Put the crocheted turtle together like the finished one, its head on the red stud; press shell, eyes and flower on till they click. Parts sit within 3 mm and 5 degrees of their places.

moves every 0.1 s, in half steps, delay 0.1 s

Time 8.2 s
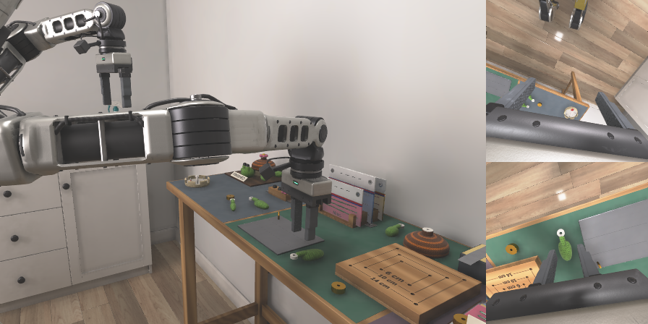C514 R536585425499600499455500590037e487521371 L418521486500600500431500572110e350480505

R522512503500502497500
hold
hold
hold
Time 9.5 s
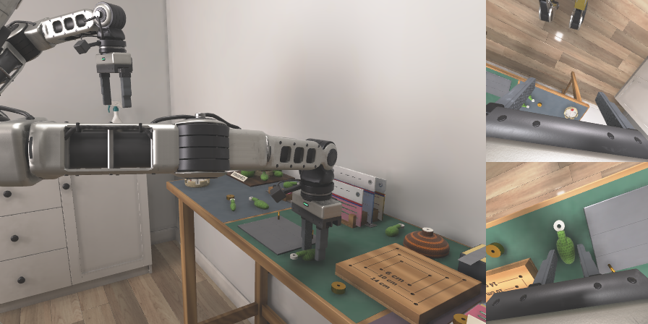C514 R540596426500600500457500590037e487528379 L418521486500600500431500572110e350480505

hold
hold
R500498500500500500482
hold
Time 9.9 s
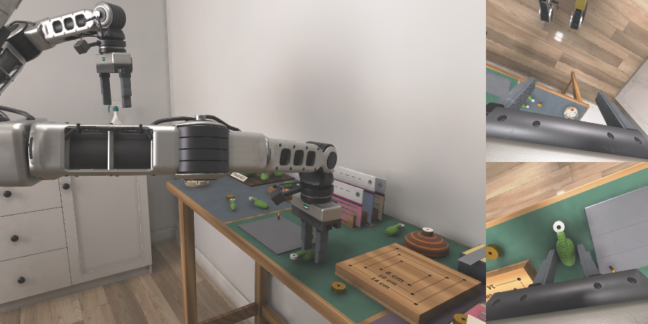C514 R540597426500600500457500590037e487529379 L418521486500600500431500572110e350480505

hold
hold
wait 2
R497486500500502500500
R491466501500508500500
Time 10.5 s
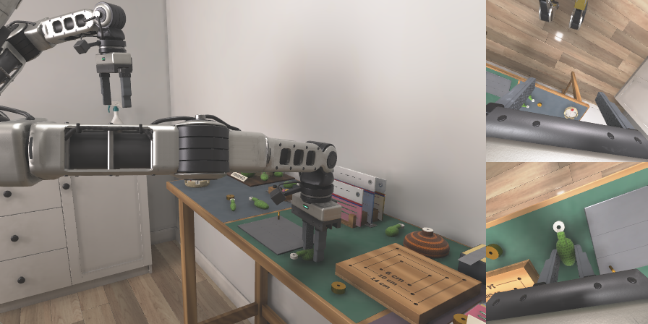C514 R540596426500600500457500590028e487529379 L418521486500600500431500572110e350480505

R468446506500528500500
R442438512501548502500e504454458
R420448516501566502500e501454457
R407462521500578503500
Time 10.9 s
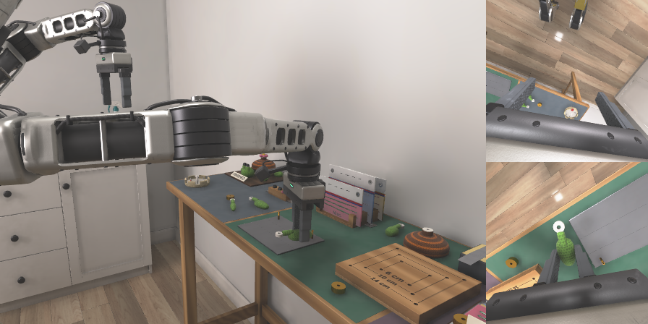C514 R531585428500600500482500598028e487522372 L418521486500600500431500572110e350480505

R399464521498586501500
R398456523500588500500
R404454521501582502500
R414456518500574503500
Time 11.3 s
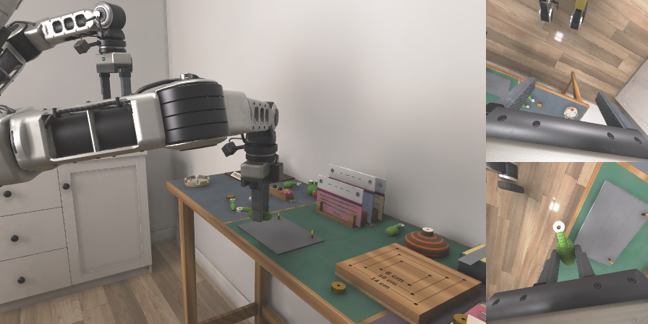C514 R506575433501600500551499586028e486513364 L418521486500600500431500572110e350480505

R439466515500552503500
R467480509501528502500
R487492502500514500500
hold
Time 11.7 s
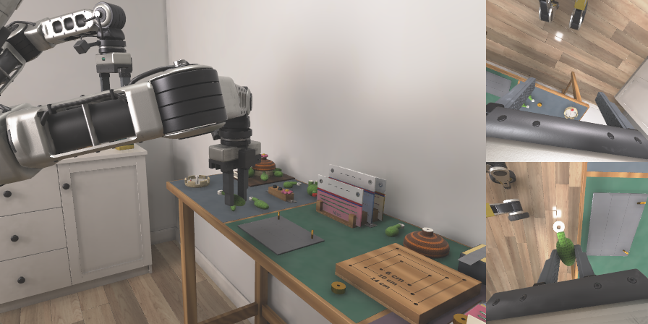C514 R498570435500600500571500570028e486510364 L418521486500600500431500572110e350480505

hold
R501500502
hold
B505500500
B516500501
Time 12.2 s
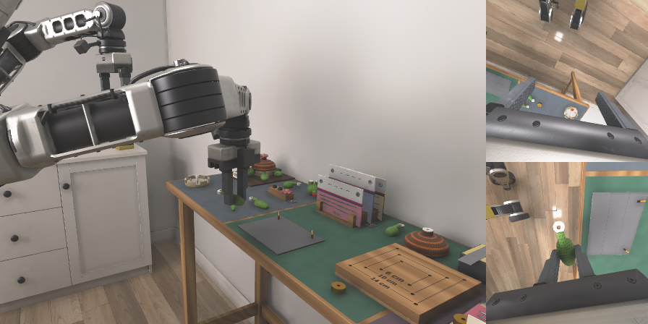C514 R498569436500600500572500569028e486510365 L418521486500600500431500572110e350480505

B528500503
B539500504
B548500504
B555500504
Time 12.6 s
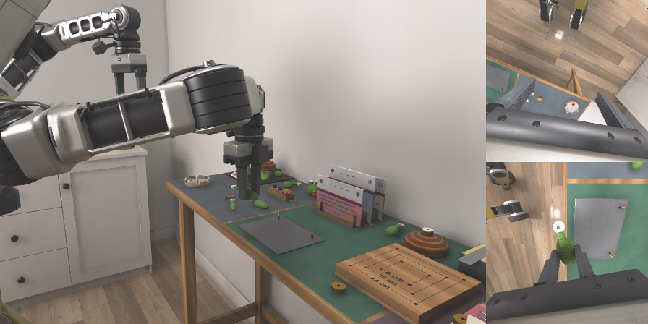C514 R509569448500600500571500570028e498510377 L429521498500600500430500571110e361480516

B560500505
B563501505
B563501505
B562500505
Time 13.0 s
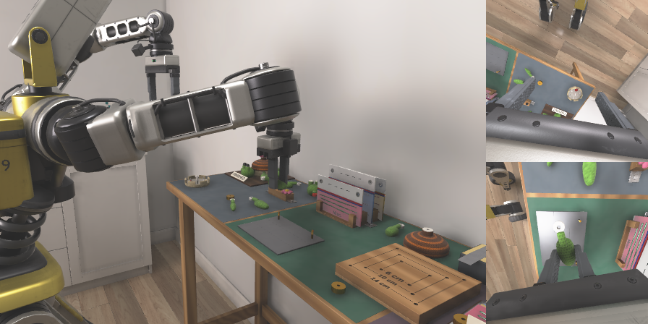C514 R526569467500600500571500571028e513510393 L445521515500600500429500571110e374480530

B558500505
B552500504
B543500504
B534500503
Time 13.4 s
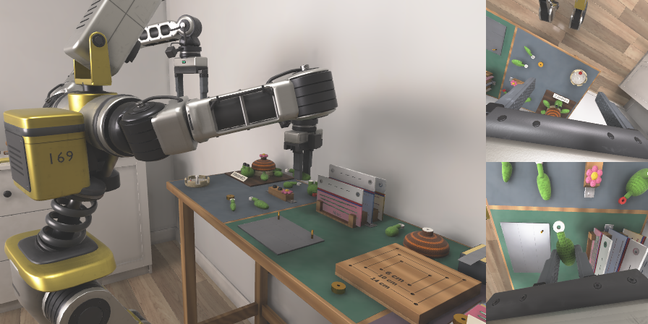C514 R543570487500600500570500572028e532510413 L461521534500600499428500570110e391480548

B523500502
B511500501
B502500504
B499500513
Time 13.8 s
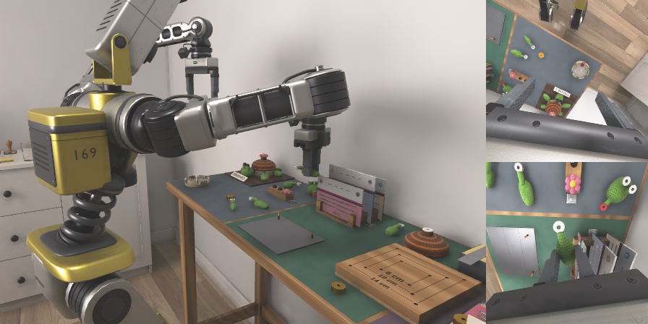C514 R548570494500600500569500573028e540510422 L467521540500600500427500569110e397480556

B500500526
R500500503 B501500540
B501500551
R498500501500498500500 L496500501 B500500560
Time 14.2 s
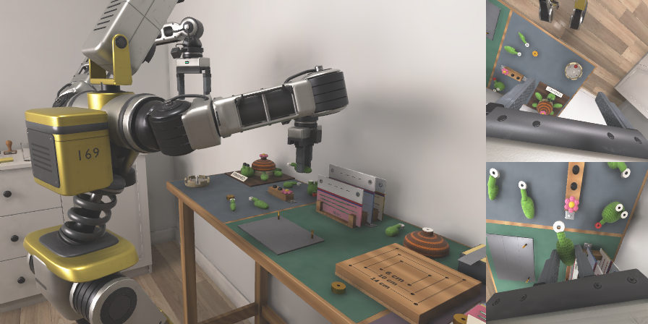C514 R544570506500600500562500579028e542510431 L458521544500600500422500562110e390480554

R498500501 B500500566
B500500571
B500500573
B500500573
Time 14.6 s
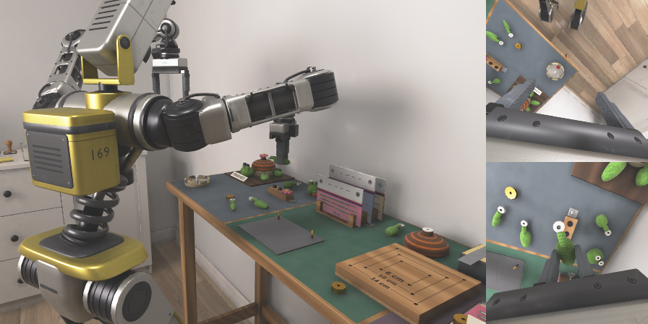C514 R530570531500600500543500590028e543510456 L437521550500600500410500544110e370480546

B500500570
B500500565
B500500557
B500500548
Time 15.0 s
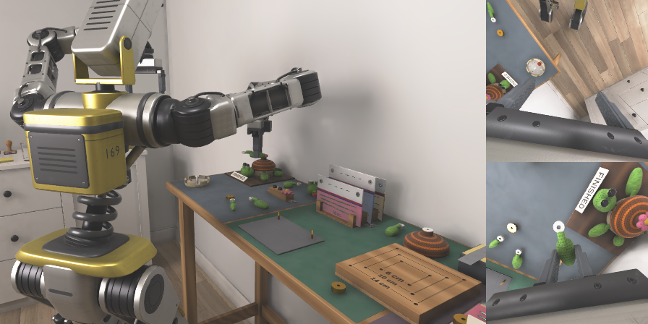C514 R511569552500600500524500597028e539510483 L416521552500600500403500525110e350480534

B500500536
L503500500 B500500524
R502500499 B500500511
R503500498 L503500500
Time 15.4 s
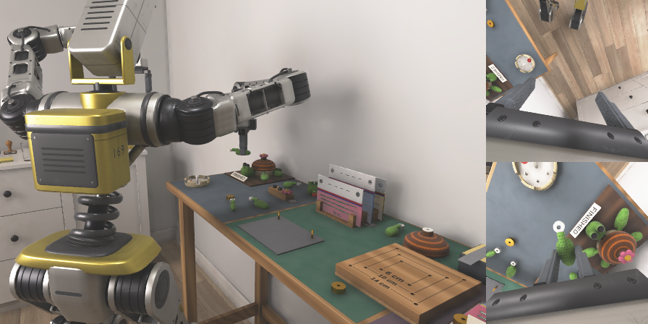C514 R500569561500600500514500599028e534510497 L406521551500600500401500515110e341480525

hold
hold
R498500501500502500500
hold
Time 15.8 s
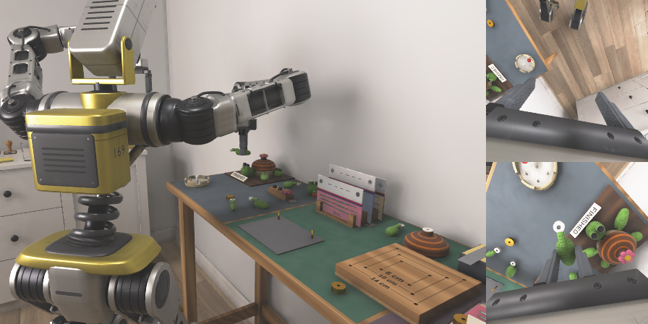C514 R500569560500600500514500599028e535510497 L407521551500600500401500515110e341480525

R500500500
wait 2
R493506498500506500500
R483516490500516500500
R460528479500536500500
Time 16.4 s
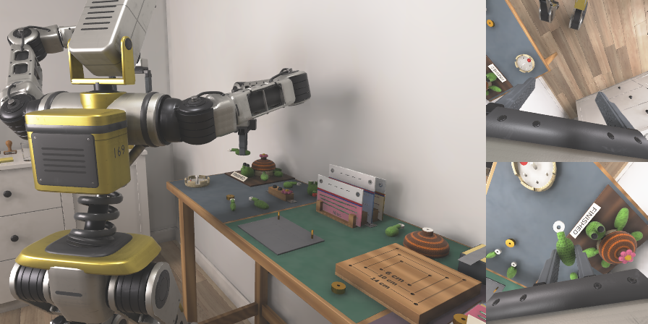C514 R500570560500600500517500599028e534510497 L407521551500600500401500515110e341480525

R439538468500558500500
R423544459498572501500
R414548456498580501500
R413550455498584501500e472500533
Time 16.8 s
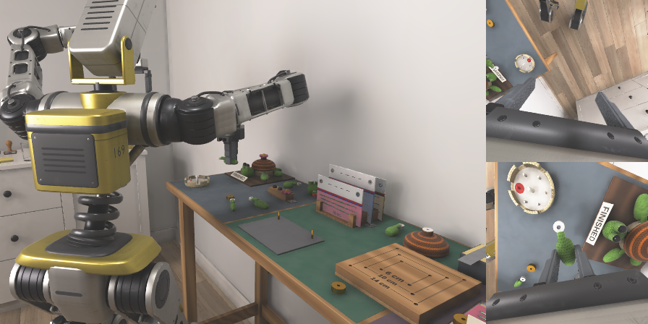C514 R488578554500600500553500585028e533511499 L407521551500600500401500515110e341480525

R414550454498584501500e469500535
R421546459501578502500e464502536
R430540465501568502500
R452526475498546501500
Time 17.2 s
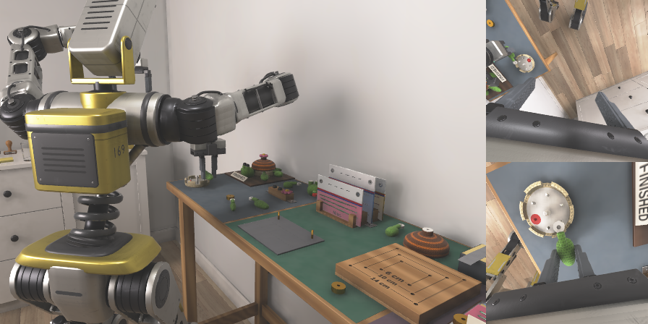C514 R469589544500600500592500538028e526511507 L407521551500600500401500515110e341480525

R475514486498524501500
R491506494500510500500
R499500498500504500500
hold
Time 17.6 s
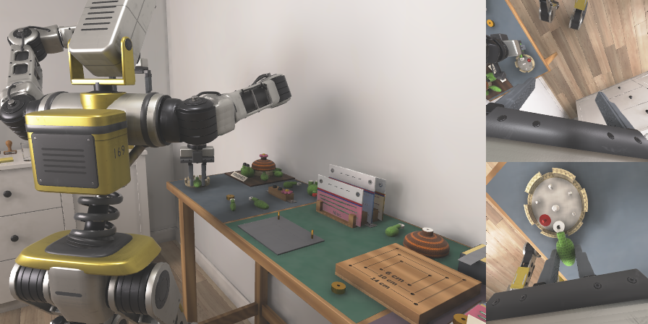C514 R462593541499600500599501516028e522512511 L407521551500600500401500515110e341480525

hold
R502502499
R502506499
R502512499
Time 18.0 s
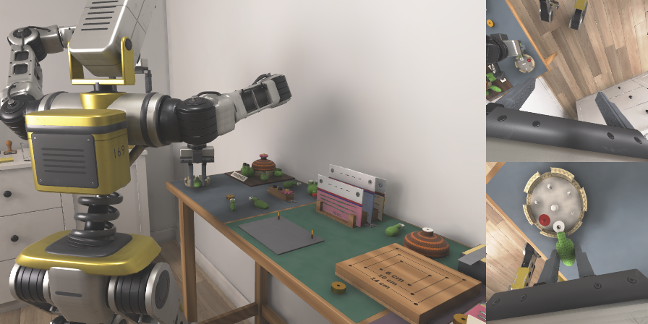C514 R462593540499600499599501516028e523513511 L407521551500600500401500515110e341480525

R502516499
R500516500
R500514500
hold
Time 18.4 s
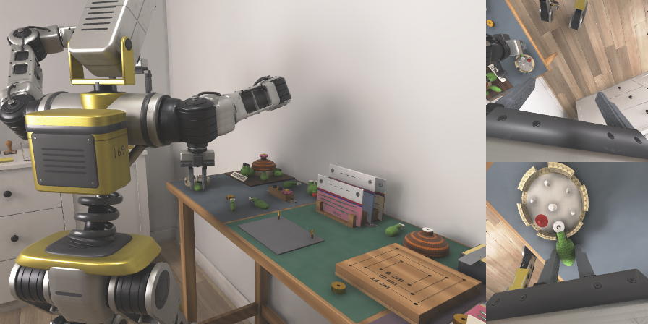C514 R462596540499600499599501516028e523514511 L407521551500600500401500515110e341480525

R500502500
hold
hold
R500500500500500500513
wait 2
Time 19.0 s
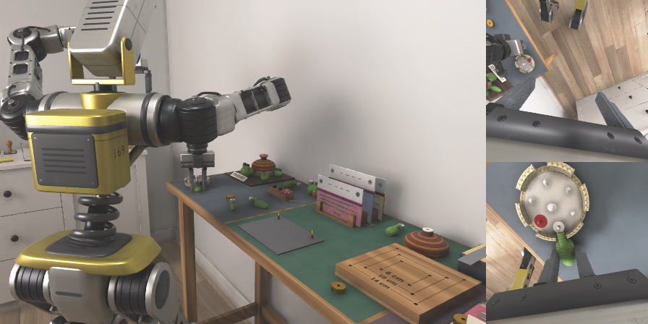C514 R462597540499600499599501516028e522515511 L407521551500600500401500515110e341480525

hold
R500492500
R501478502
R514456502500508500500
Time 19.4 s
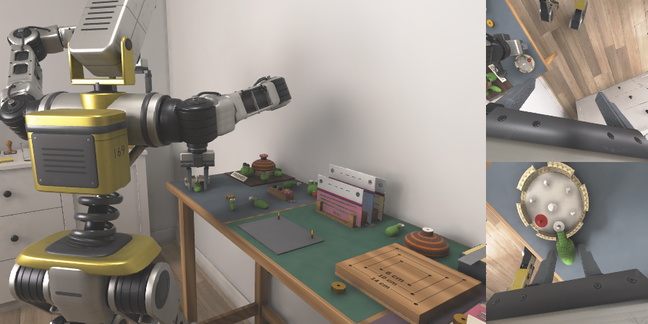C514 R462595540499600499599501516041e523514511 L407521551500600500401500515110e341480525

R536436506500524500500
R567442510500546500503
R601468516500568500500
R623490519499582498500e555500433
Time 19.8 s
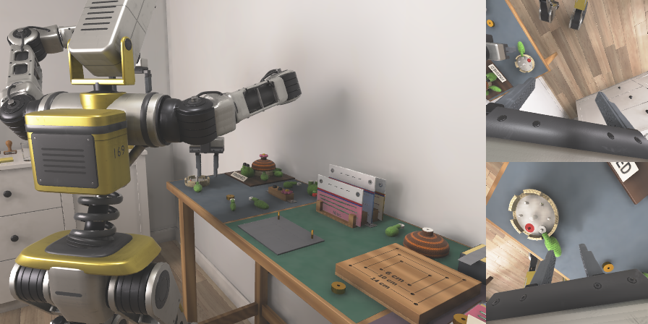C514 R476583543499600500598501482044e532510500 L407521551500600500401500515110e341480525

R629500520499588498500e547506436
R629500520500588500500e540510439
R631502521500588500500
R631500521499588498500
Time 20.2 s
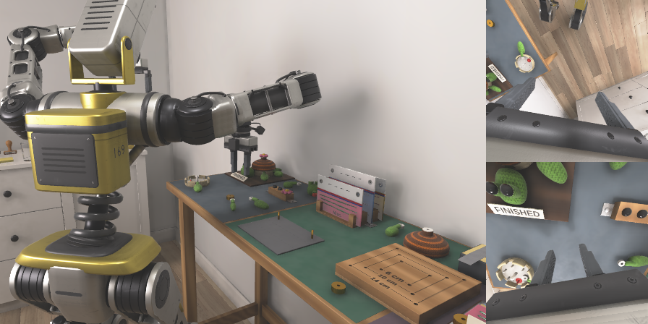C514 R502583546499600500571501430044e540511489 L407521551500600500401500515110e341480525

R631502521499588498500
R624508521500584497500
R615516518500578497500
R589518514499560498500
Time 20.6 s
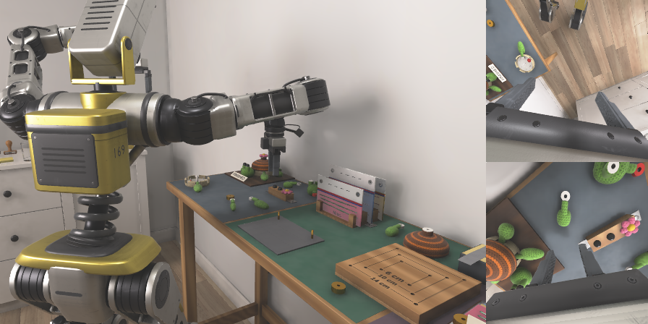C514 R530585550499600500513500401044e544515481 L407521551500600500401500515110e341480525

R551514509499536498500
R521506505502516499500
R506502501
hold
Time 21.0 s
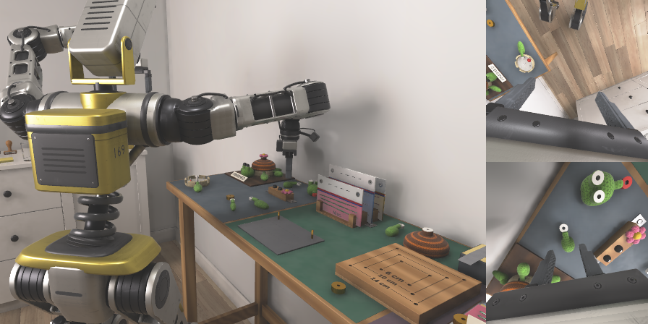C514 R540587552500600500488500401044e544517481 L407521551500600500401500515110e341480525

hold
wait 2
R498500501
hold
R498500501
